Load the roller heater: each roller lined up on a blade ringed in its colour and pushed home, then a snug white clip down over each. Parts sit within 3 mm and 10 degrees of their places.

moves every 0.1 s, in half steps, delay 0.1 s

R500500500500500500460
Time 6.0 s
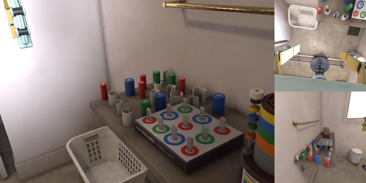C523 R411530441500600500550500413176e341367388

R510510510500500500460
R528524527500500500460
R549540545500500500460
R561548554500500500460
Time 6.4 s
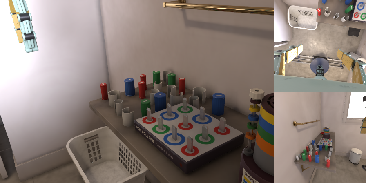C523 R415533445500600500550500413149e344369390

R568552559500500500460
R571556562502500498460
R571556562503500497460
R571556562503500497460
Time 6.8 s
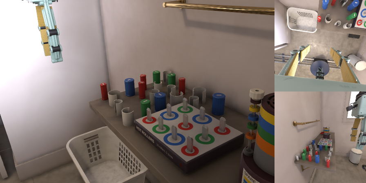C523 R429544457498600499550500413091e358382401

R571556562503500495460
R569556563503500495469
R569556563
R571558562
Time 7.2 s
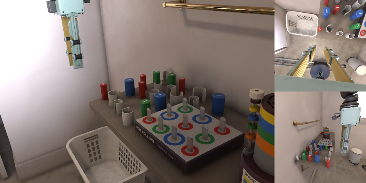C523 R444556469498600499550500413039e370397412

R568558559
R563554554
R550548542
R535540531
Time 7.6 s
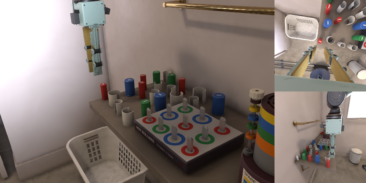C523 R458568480498600499550500413039e381415420

R520526518
hold
R502500502
hold
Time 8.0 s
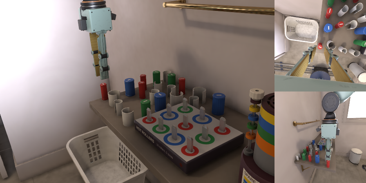C523 R462572484499600499550500413039e385422424

hold
hold
hold
hold
R500498500
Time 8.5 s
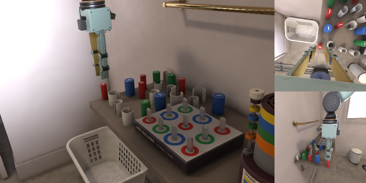C523 R462572484500600500550500413039e385422423

hold
hold
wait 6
R500540500
R498576500
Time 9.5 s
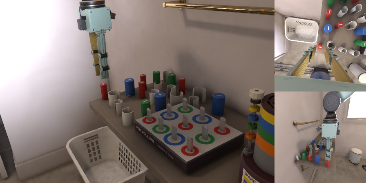C523 R462572484500600500550500413039e385421423

R498580500
R498546498
R500514498
hold
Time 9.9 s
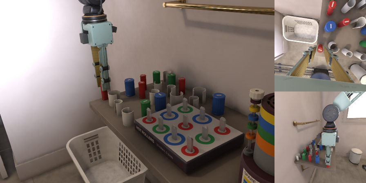C523 R461585484500600500550500413039e388429426

R500500500
R500500500500500500461
hold
hold
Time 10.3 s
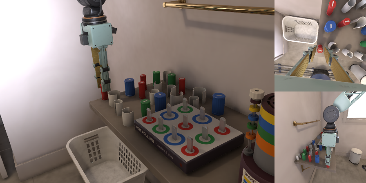C523 R462586484500600500550500413039e388429426

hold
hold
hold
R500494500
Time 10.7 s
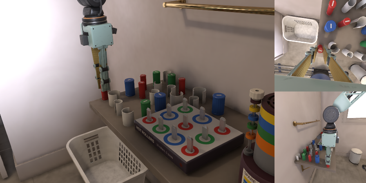C523 R462586484500600500550500413026e388429426

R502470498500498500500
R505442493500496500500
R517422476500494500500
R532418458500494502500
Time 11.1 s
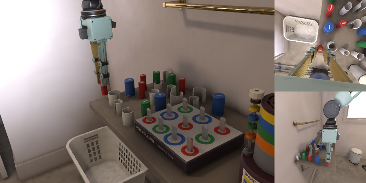C523 R462578483501600500552500415027e387425424

R544430437498492502500
R553446425498492502500
R560466417498492500500
R563476413498492500500
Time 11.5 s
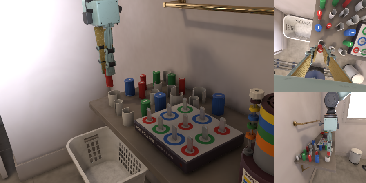C523 R472564469500600501557501418026e388417414

R563484413498492500500
R565490412498492498500
R564496410498492498500
R564498410500492498500
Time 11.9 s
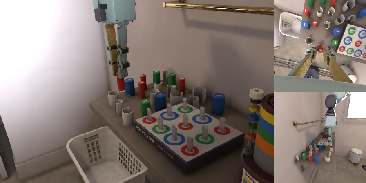C523 R484561450499600500562501421026e394417403

R562500411500494498500
R563500413500494498500
R559502415498492498500
R555506423498492498500
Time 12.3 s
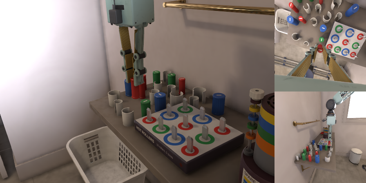C523 R497561431499600501566501425026e401419392

R542510440
R530512459498498498500
R516508480497498497500
hold
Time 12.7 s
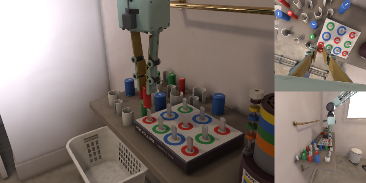C523 R505563419499600500568501427026e407422384

hold
R498498502500500500500
hold
hold
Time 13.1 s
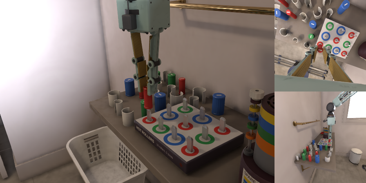C523 R505563419500600500568500427026e407422384

hold
hold
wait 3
R500496502497500503500
R502490502495500505500
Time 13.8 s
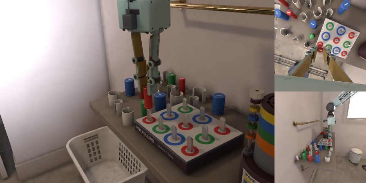C523 R505563419500600500568500427026e407422384

R502492502495500505500
hold
R500502500
hold
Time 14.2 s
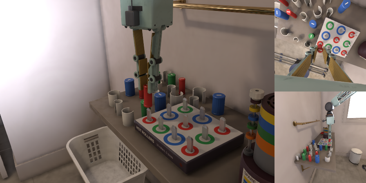C523 R505562419497600497568500427026e408425385

hold
hold
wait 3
R500506500500502500500
R500512500500506500500
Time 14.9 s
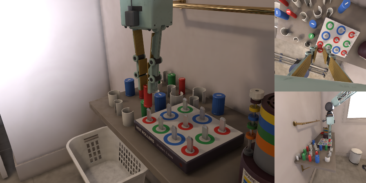C523 R505562419497600497568500427026e408425385

R500520500
R500526500
R500536500
R500542500
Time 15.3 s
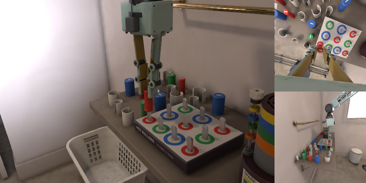C523 R505566419497600498566500425026e409427386

R500540500
R500530500
R500518500
R500512500
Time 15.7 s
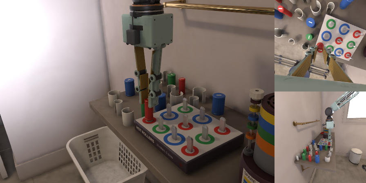C523 R505574419497600498566500425026e411431386

R500508500
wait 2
R500506500500500500510
R500506500500500500509
hold
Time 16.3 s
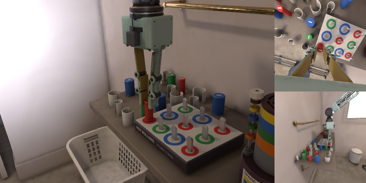C523 R505574419497600498566500425026e411431387

hold
hold
hold
R500486500
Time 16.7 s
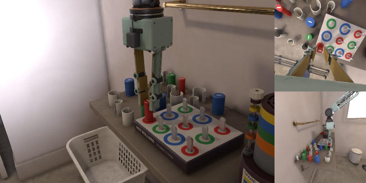C523 R505575419497600498566500425035e411431387

R500462500500502500500
R501434506500506500500
R505420515500510498500
R512446536502512498500
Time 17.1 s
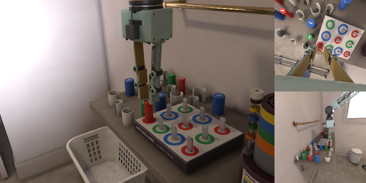C523 R505568419497600498565500424035e409428386

R520496561502512500500
R528540580500512500500
R527554588500510500500
R524548583502510498519
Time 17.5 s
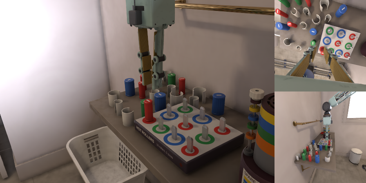C523 R509564430498600499558500419035e410433391

R524544574503510495500
R520540563503510495500
R517530550
R511520532503504497500
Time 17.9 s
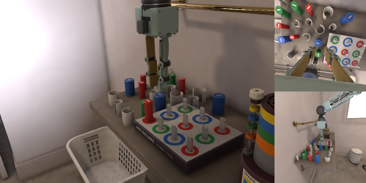C523 R515572446499600498552499414048e414449401

hold
R501502504
R500500500
hold
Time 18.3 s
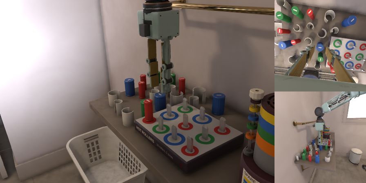C523 R516575450500600499550500413054e415453403

hold
R500528500
R500556500
R500562502
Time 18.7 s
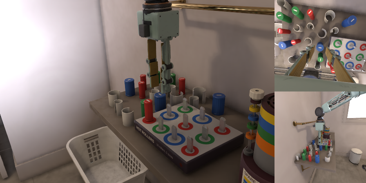C523 R516576450500600500550500414054e415453403

R500540500
R500516500
hold
hold
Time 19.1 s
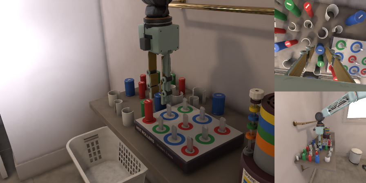C523 R516586450500600500550500414054e416458404

R500500500500500500460
R500502500500500500460
R500500500500500500460
R500498500500500500460
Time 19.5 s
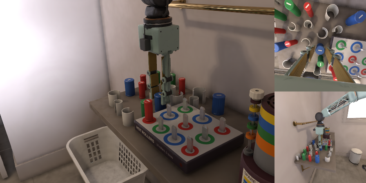C523 R516586450500600500550500414046e416458403

R500500500500500500490
R500500500500500500490
R500494500500500500490
R502472498
R502448491
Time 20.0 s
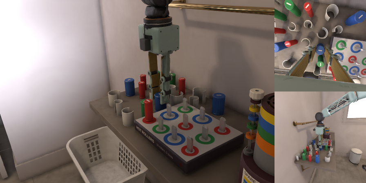C523 R516586450500600500550500414041e416458403

R504426472500498500500
R508422453
R514426433500498502500
R516436425
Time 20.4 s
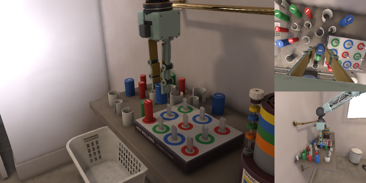C523 R517572445501600500551499414041e414448399

R517452420498498502500
R517464427
R512492444
R507512466
